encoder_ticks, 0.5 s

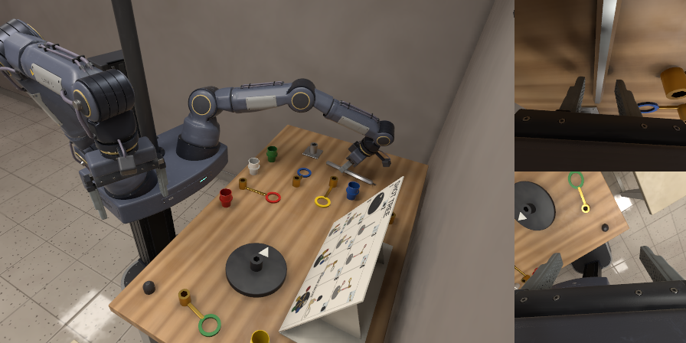R joints 1 8 3 83 -20 90 18, 420 -301 361, 0 0 -100, -26 -97 0, 110. L joints 27 69 -16 31 -16 95 -28, 492 524 30, -48 0 -88, 1 -100 0, 42. Torso joints 580. Base. Camera 919 -512 816, -51 60 -61, 75 66 2
2055,2136,2083,2996,1818,3068,2250,110,2352,2838,1869,2397,1861,3127,1729,42,580,0,0,2048

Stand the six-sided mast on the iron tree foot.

2055,2136,2083,2996,1818,3068,2250,110,2358,2854,1870,2388,1862,3119,1729,34,580,0,0,2048
